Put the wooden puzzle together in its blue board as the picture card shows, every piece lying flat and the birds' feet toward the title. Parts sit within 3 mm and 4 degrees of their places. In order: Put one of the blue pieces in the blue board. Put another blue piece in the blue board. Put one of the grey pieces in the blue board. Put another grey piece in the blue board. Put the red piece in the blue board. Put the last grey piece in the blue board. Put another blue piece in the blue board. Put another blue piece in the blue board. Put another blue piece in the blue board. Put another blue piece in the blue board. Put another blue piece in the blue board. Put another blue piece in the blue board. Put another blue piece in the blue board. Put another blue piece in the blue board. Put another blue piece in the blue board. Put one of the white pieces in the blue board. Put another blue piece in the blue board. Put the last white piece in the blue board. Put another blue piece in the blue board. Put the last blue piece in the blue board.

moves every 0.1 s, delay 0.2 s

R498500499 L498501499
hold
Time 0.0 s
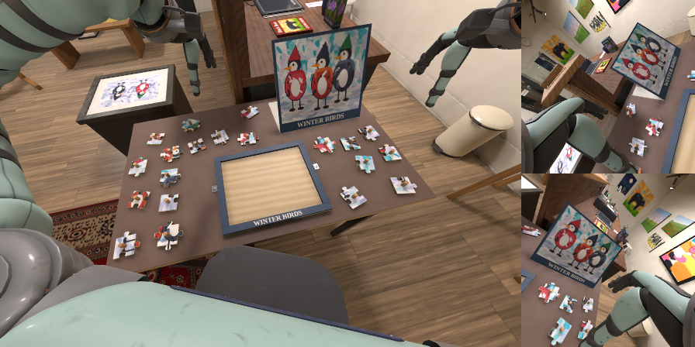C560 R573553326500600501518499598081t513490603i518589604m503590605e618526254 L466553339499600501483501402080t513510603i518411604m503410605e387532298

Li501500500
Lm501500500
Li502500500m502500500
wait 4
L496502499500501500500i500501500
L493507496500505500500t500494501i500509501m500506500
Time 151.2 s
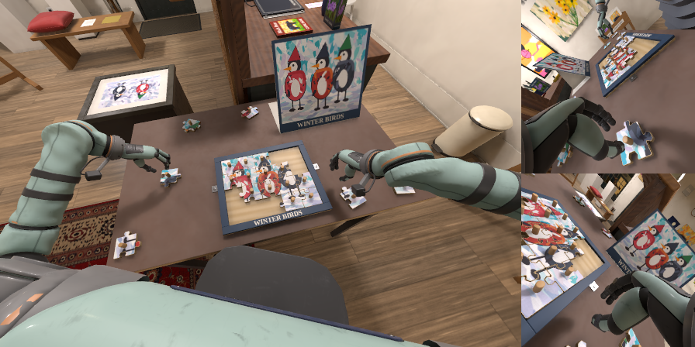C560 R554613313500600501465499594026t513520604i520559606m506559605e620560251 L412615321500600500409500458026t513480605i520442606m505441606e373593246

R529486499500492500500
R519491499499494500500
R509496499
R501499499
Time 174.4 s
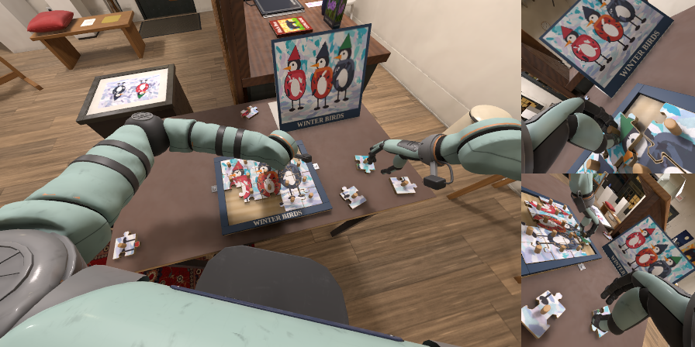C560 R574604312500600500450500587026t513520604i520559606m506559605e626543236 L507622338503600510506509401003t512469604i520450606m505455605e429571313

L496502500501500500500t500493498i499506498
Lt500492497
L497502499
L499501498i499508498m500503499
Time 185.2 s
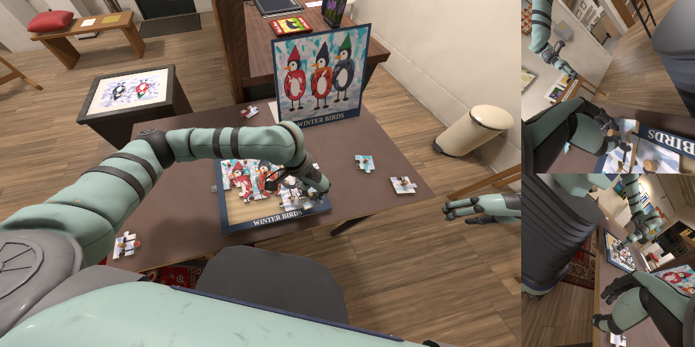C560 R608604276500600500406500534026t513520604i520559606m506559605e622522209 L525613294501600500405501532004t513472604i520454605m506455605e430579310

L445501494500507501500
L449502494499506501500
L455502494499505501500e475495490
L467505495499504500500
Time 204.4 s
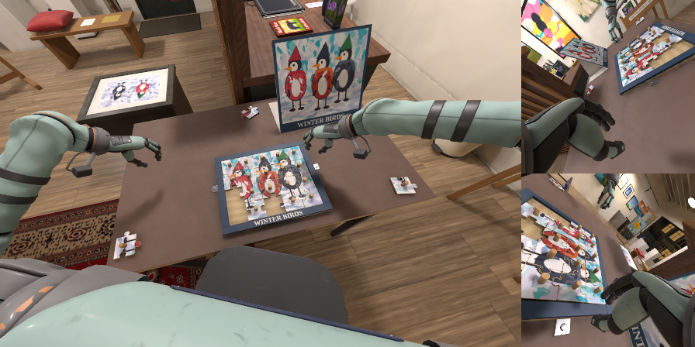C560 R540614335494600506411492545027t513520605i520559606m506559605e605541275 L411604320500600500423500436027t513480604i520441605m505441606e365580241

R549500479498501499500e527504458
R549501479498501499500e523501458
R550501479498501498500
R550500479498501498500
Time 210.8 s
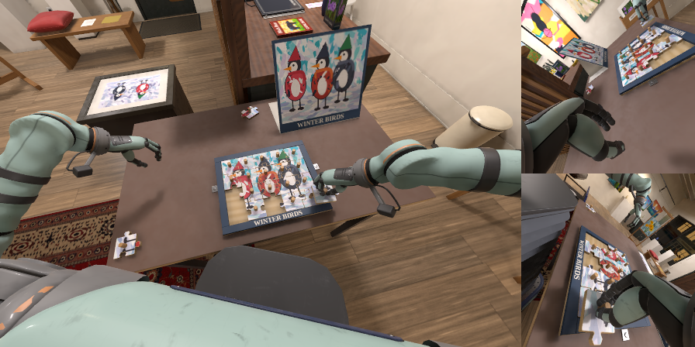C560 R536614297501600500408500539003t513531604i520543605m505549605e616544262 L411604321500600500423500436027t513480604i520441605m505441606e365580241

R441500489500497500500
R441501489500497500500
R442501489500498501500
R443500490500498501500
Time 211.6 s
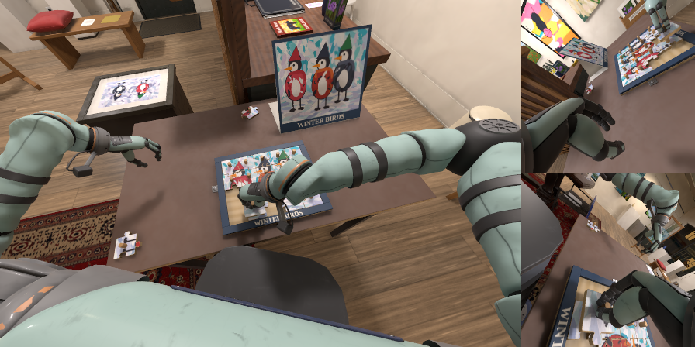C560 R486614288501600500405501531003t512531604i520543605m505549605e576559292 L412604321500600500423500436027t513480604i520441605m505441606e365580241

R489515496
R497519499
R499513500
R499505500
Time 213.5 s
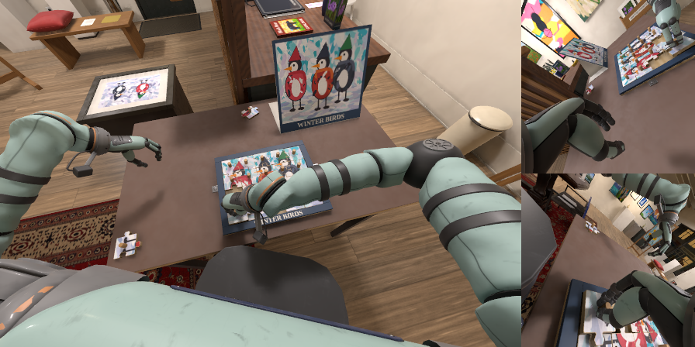C560 R476622286495600499406496534003t512531604i520543605m506549605e568570292 L412604321500600500423500436027t513480604i520441605m505441606e365580241

R499505499t502509497i499498499
R499506499
hold
hold
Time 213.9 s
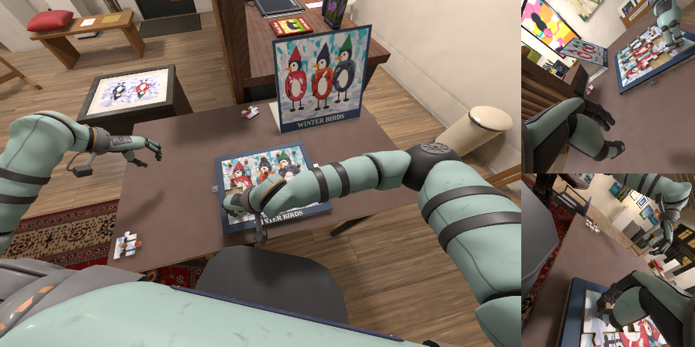C560 R476624286495600499406496535003t512531604i520543605m506549605e569572291 L412604321500600500423500436027t513480604i520441605m505441606e365580241

hold
Rt501504499i500499500m500497499
Rt500501500i501500500m500499500
R499501500500499500500t500499500i500501500m500501500
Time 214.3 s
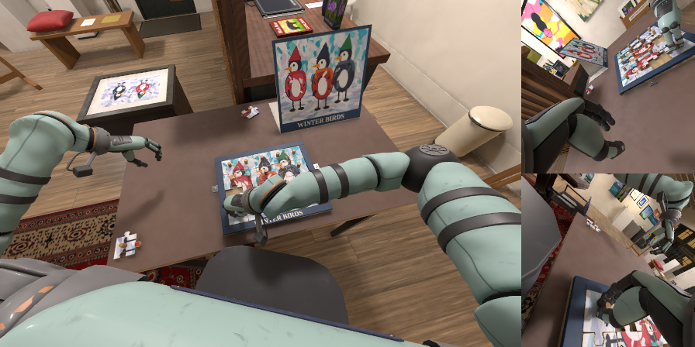C560 R476625286495600499406496535003t512531604i520543605m506549605e569572291 L412604321500600500423500436027t513480604i520441605m505441606e365580241

Rt500498500i500502500m500502500
R499500500t500498500i500503500m500502500
R498498499t500497500i500503500m500503500
R498490499t500492500i500513500m500508499
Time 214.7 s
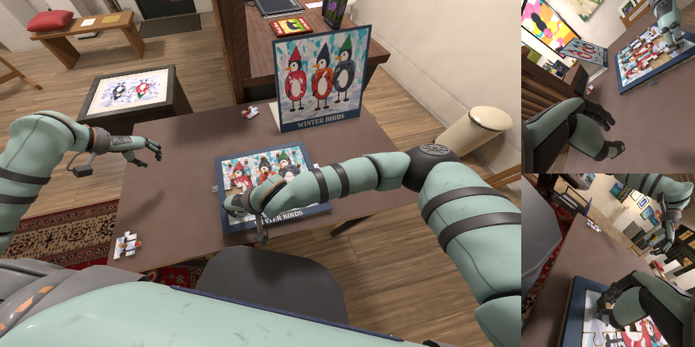C560 R476625286495600499406496534006t512529604i520544605m506551606e569572291 L412604321500600500423500436027t513480604i520441605m505441606e365580241

R499481500500501500500m500506500
R499472500m500504500
R498468500t501497500
R498474499
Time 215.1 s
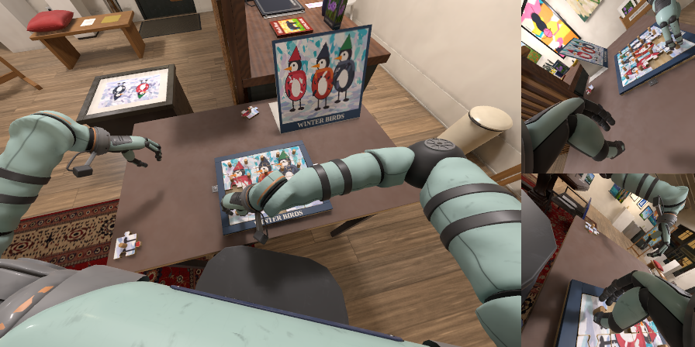C560 R476620286495600499406495534021t512523604i520555605m506558605e569569292 L412604321500600500423500436027t513480604i520441605m505441606e365580241

R498482499i500501500
R499491499
hold
R498500500
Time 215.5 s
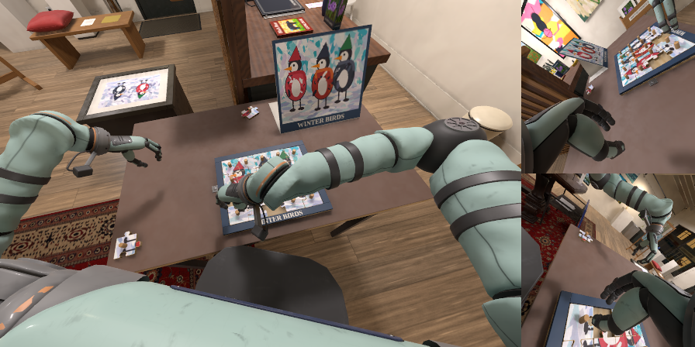C560 R476608286495600499406495535026t513520604i520558605m506559605e569559294 L412604321500600500423500436027t513480604i520441605m505441606e365580241

R498501500
hold
hold
B500500503
B500500512
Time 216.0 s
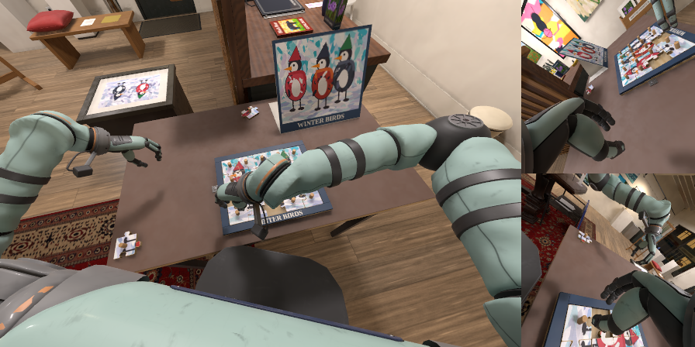C560 R476607286495600499406495535026t513520604i520559605m506559605e569559294 L412604321500600500423500436027t513480604i520441605m505441606e365580241

B501500526
B502500539
B502501550
B502501559
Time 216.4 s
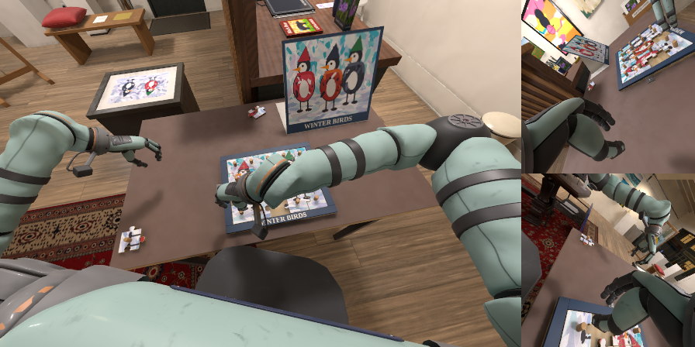C560 R476607286495600499406495535026t513520604i520559605m506559605e570559293 L411604321500600500423500436027t513480604i520441605m505441606e366580243

B502500566
B502500571
B502501572
B502501571
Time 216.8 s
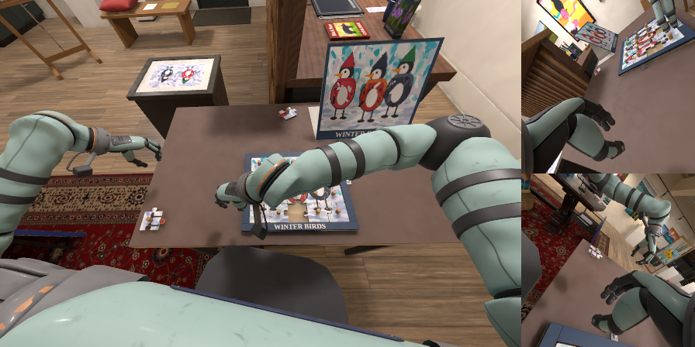C560 R476607286495600499406496535026t513520604i520559605m506559605e571559292 L412604320500600500423500436027t513480604i520441605m505441606e366580244

B502501568
B502500563
B502500555
B501500544
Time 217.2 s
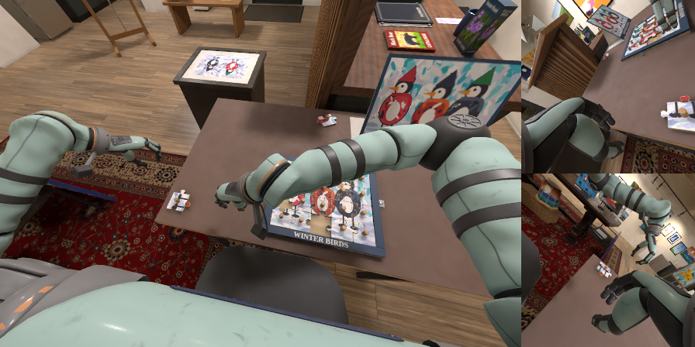C560 R476607286495600499406496535026t513520604i520559605m506559605e571559292 L412604321500600500423500436027t513480604i520441605m505441606e366580244

B501500532
B501500519
hold
hold
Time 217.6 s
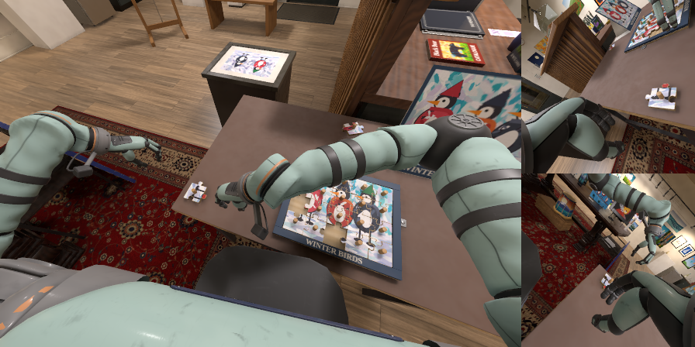C560 R476607286495600499406495535026t513520604i520559605m506559605e569559294 L412604321500600500423500436027t513480604i520441605m505441606e366580242

hold
hold
hold
R505501505500504500500
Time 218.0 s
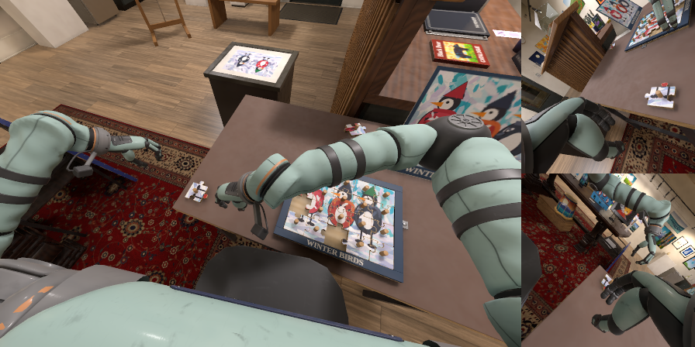C560 R476607286495600499406495535026t513520604i520559605m506559605e569559294 L412604321500600500423500436027t513480604i520441605m505441606e365580241

R515502512500508499500
R526503520499514499500
R535504528499519499500 L499501499
R542504533499523499500
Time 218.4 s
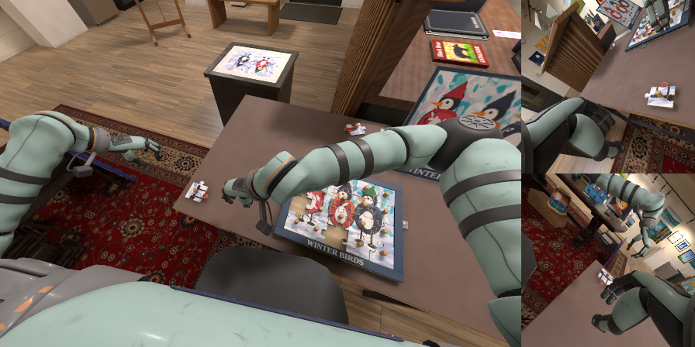C560 R483608291495600499411496546026t513520604i520559605m506559605e575558293 L412604321500600500423500436027t513480604i520441605m505441606e366580241

R545504535499525499500
R546504536500525499500
R546504536500525498500
R546504536499525498500
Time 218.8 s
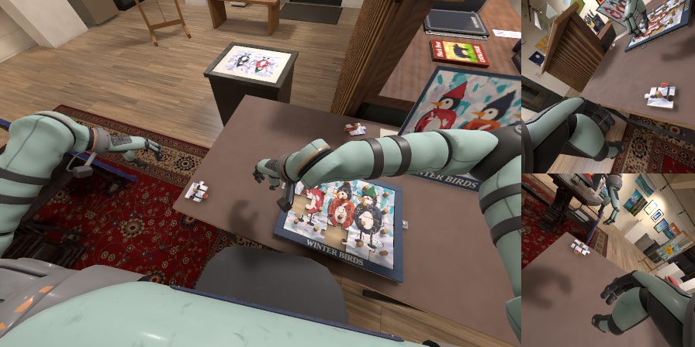C560 R500609305495600498430498572026t513520604i520559605m506559605e587558288 L412604320500600500423500436027t513480604i520441605m505441606e365580241

R545505537499525498500
R546504537500526498500
R546504536500526499500
R546504536500525499500
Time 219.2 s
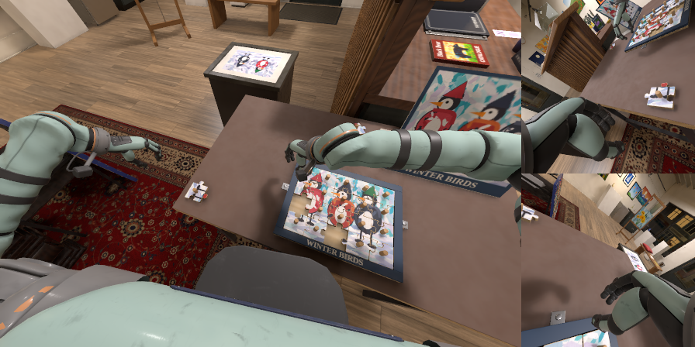C560 R521611322497600498462500593026t513520604i520559605m506559605e598556281 L411604320500600500423500436027t513480604i520441605m505441606e365580241

R546504537500525498500
R546504537500525498500
R546503537501525498500e507496494
R546503537501526498500
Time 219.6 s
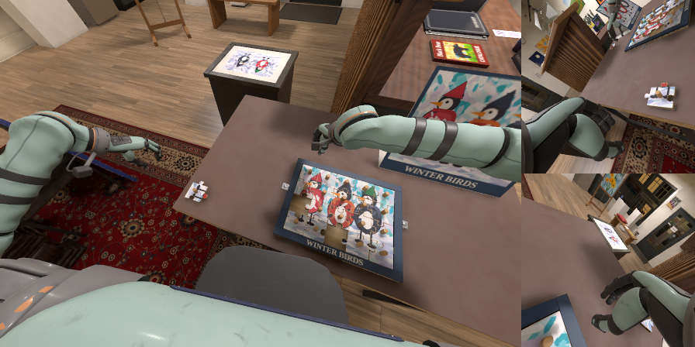C560 R543612338497600499500501600026t513520604i520559605m506559605e603555277 L411604320500600500423500436027t513480604i520441605m505441606e365580241

R545503537500526499500
R545504537500525499500
R545504536501524498500
R542503533501523498500
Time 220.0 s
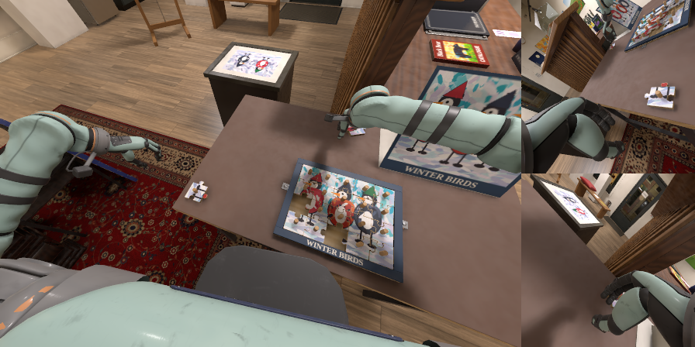C560 R564614355498600499539502592026t513520604i520559605m506559605e601554278 L411604320500600500423500436027t513480604i520441605m505441606e365580241

R536502529501520499500
R525502521501515499500
R515502513501510499500
R506501506
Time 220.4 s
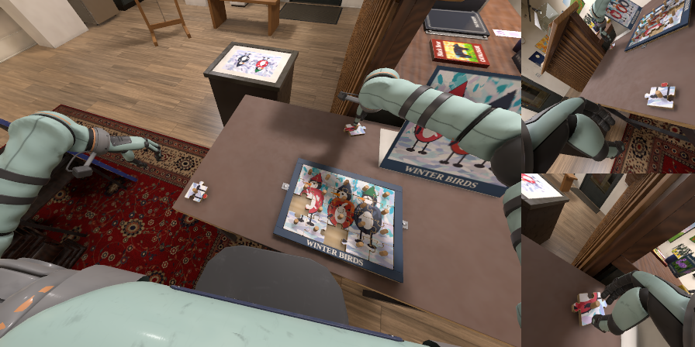C560 R582615368499600499566501575026t513520604i520559605m506559605e594556283 L411604320500600500423500436027t513480604i520441605m505441606e365580241

hold
hold
hold
hold
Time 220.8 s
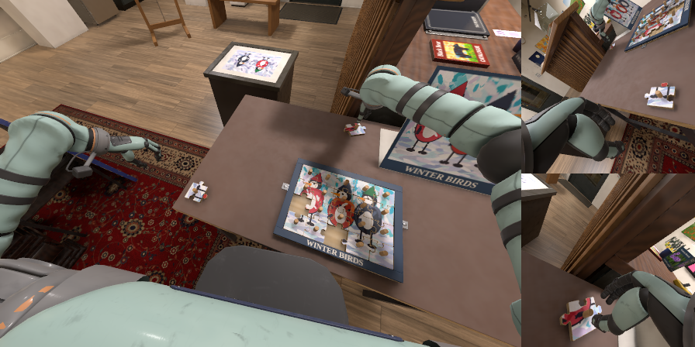C560 R586615371500600500571500571026t513520604i520559605m506559605e591557285 L411604320500600500423500436027t513480604i520441605m505441606e365580241

R497499499
hold
hold
hold
R499515499
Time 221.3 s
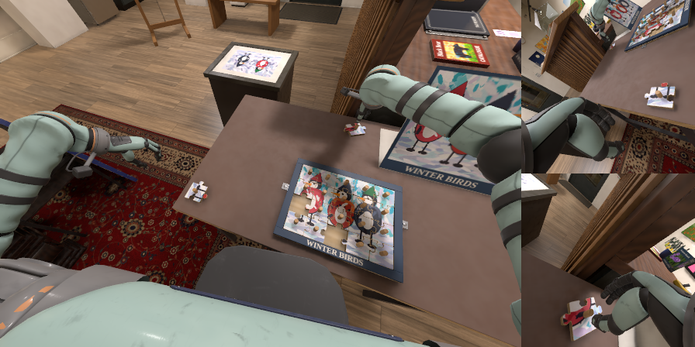C560 R585615371500600500571500571026t513520604i520559605m506559605e591557285 L411604320500600500423500436027t513480604i520441605m505441606e365580241

R499528499
R499527499500500499500
R499519499
R499510498
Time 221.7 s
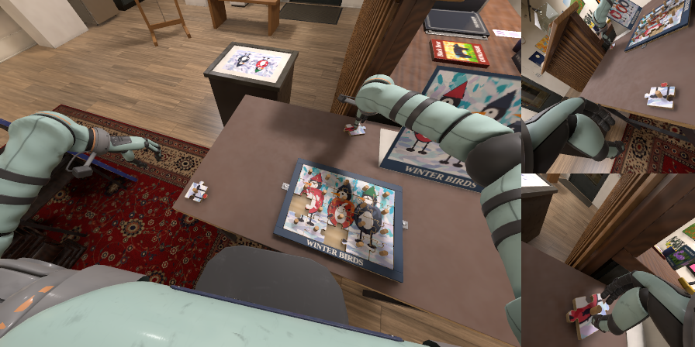C560 R585623371500600500571500571026t513520604i520559605m506559605e589560286 L411604320500600500423500436027t513480604i520441605m505441606e365580241

hold
hold
R498500499
Rt500502500i500497500m500497500
Rt500504500i500495500m500495500
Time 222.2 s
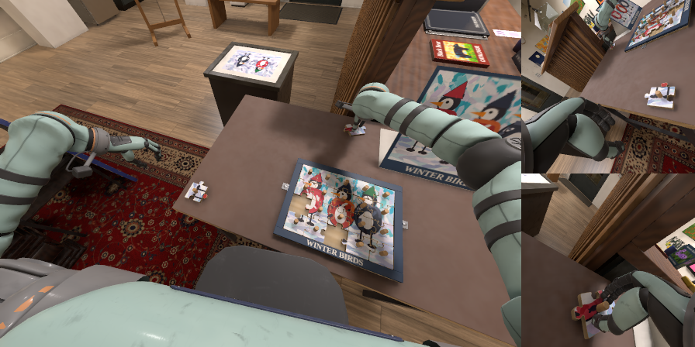C560 R585627371501600500571500571026t513520604i520559605m506559605e588563286 L411604320500600500423500436027t513480604i520441605m505441606e365580241

Rt500504500i500495500m500495500
Rt500504500i500495500m500495500
Rt500503500i500495500m500495500
Rt500503500i500495500m500495500
Rt500503500i500495500m500494500
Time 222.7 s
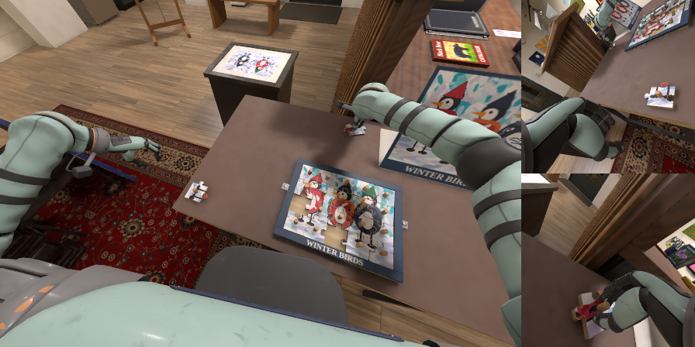C560 R585627371500600500571500571017t513524604i520553605m506553605e588563286 L411604320500600500423500436027t513480604i520441605m505441606e365580241

Rt500504500i500494500m500494500
Rt500504500i500494500m500494500
Rt499500500m500499499
Rt500505498i499498498m499498498
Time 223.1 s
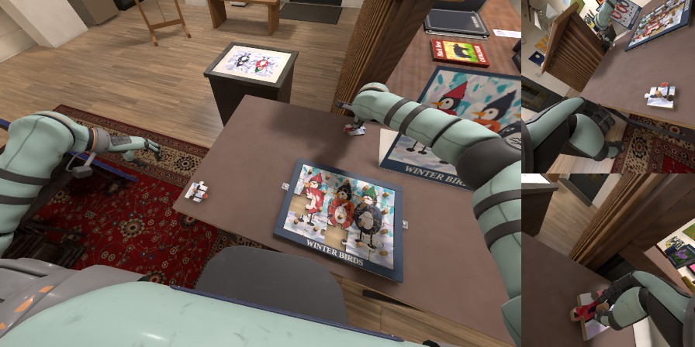C560 R585627371500600500571500571008t513527604i520547606m506547606e588563286 L411604320500600500423500436027t513480604i520441605m505441606e365580241

Rt501510497i498498498m499496497
Rt501509497m500497498
Rt501506498i499498499
Rm500497499
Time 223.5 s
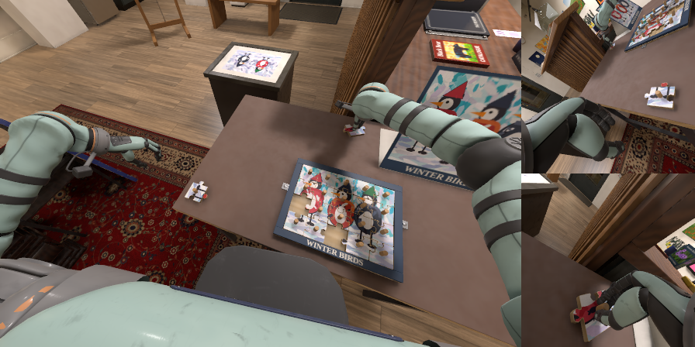C560 R585627371500600500571500571005t513528604i520545605m505545605e588563286 L411604320500600500423500436027t513480604i520441605m505441606e365580241

Rt500505499
hold
hold
hold
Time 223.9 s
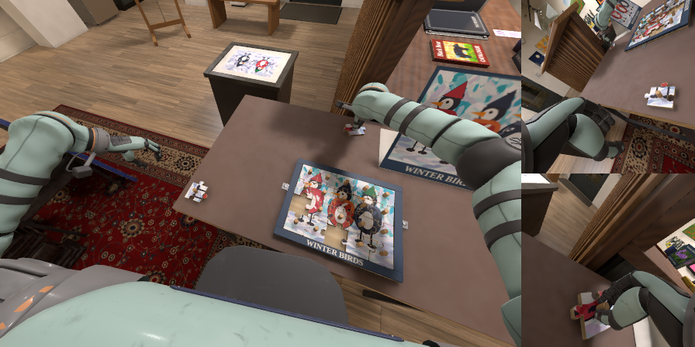C560 R585627371500600500571500571005t513528604i520546605m506545605e588563286 L411604320500600500423500436027t513480604i520441605m505441606e365580241

Rt500506498i499496499
R499499498
Rt500507498
R499500499
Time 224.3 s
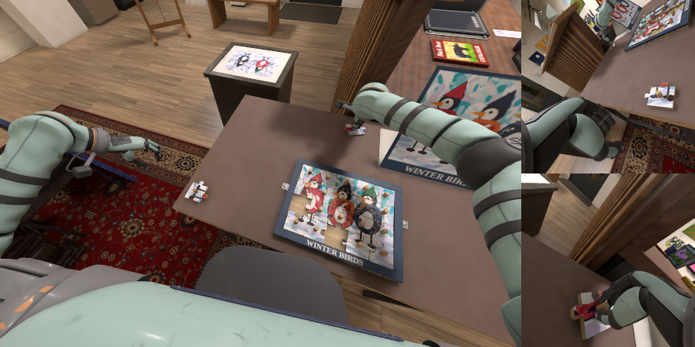C560 R585627371500600500571500571005t513528604i520546605m505545605e588563286 L411604320500600500423500436027t513480604i520441605m505441606e365580241

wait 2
R498499499
R498497499
R499492498e507494498
R498486498
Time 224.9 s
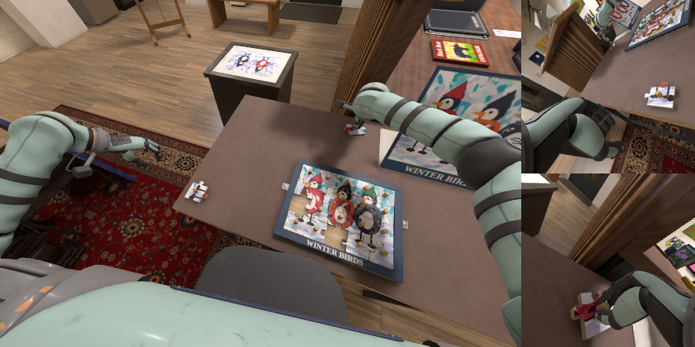C560 R586626371500600500571500571005t513528604i520546606m505545605e588563286 L411604320500600500423500436027t513480604i520441605m505441606e365580241

R496479496500496500500
R494475492500490500500
R489479487500482500500
R486486483499476500500t500508497m500496498
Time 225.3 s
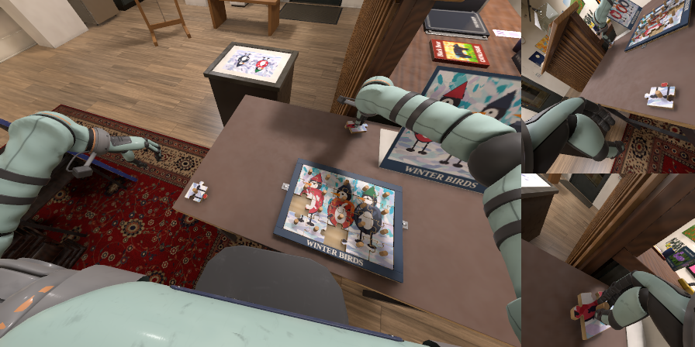C560 R585620370500600500569499572005t513528604i520546606m505545605e591559285 L411604320500600500423500436027t513480604i520441605m505441606e365580241

R484494481499471500500
R482499480499468500500
R482500479500468501500t499508498
R482500479500468501500e522497478
